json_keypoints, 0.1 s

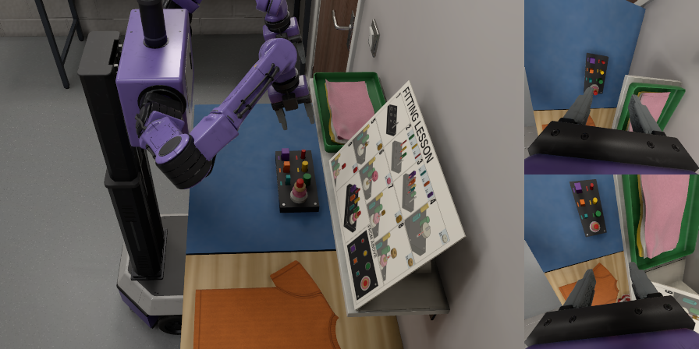R 421 -238 441, 29 0 -96, 96 0 29, 60. L 421 12 441, 29 0 -96, 96 0 29, 64. Base. Camera 270 -1231 1367, 4 66 -75, 100 -4 2
{"right": {"points": [386.7, -237.4, 555.5, 382.5, -237.5, 429.1, 459.6, -237.6, 452.1]}, "left": {"points": [386.0, 11.5, 556.0, 461.0, 12.2, 453.4, 381.0, 11.9, 429.0]}, "base": [0.0, 0.0, 0.000]}

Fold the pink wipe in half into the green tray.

{"right": {"points": [373.1, -239.6, 561.0, 350.5, -239.6, 430.1, 460.3, -239.8, 460.8]}, "left": {"points": [373.4, 37.4, 561.5, 461.0, 38.2, 461.8, 351.6, 37.8, 430.5]}, "base": [-0.1, 0.0, 0.000]}
